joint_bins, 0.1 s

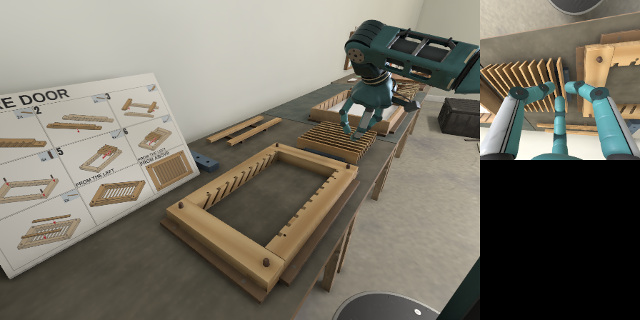R joints 39 -2 105 -42 -108 -67, 261 -257 106, 10 -22 -97, 93 36 2, 20, tips 0 -19 153, 16 9 153, -16 9 153. Torso joints 835. Base. Camera 475 393 357, 15 -86 -48, -99 -16 -2

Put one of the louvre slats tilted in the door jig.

127 135 113 132 129 148 35 128 128 128 128 128 128 128 128 128 128 128 128 128
